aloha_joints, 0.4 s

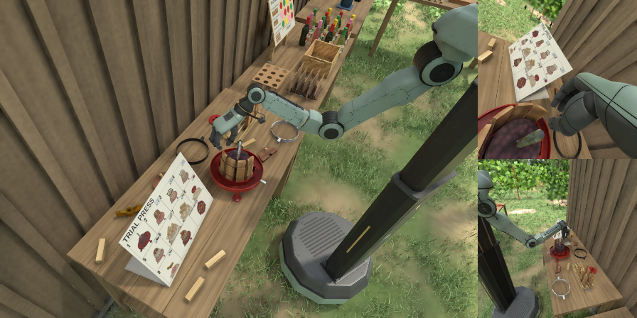R joints -49 30 83 22 -79 -33, 442 567 239, 1 5 -100, 10 99 5, 23, tips 19 35 148, 31 76 149, 8 77 150, -14 48 79. Torso joints 783. Base. Camera -304 1028 1158, 53 -39 -75, -51 -85 8
[-0.863, 0.526, 1.440, 0.381, -1.378, -0.568, 0.20, 0.019, 0.035, 0.148, 0.031, 0.076, 0.149, 0.008, 0.077, 0.150, -0.014, 0.048, 0.079, 0.783, 0.000, 0.000, 0.000]

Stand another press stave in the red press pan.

[-0.721, 0.515, 1.460, 0.369, -1.383, -0.484, 0.20, 0.019, 0.034, 0.148, 0.031, 0.076, 0.149, 0.008, 0.078, 0.149, -0.014, 0.049, 0.079, 0.783, 0.000, 0.000, 0.000]
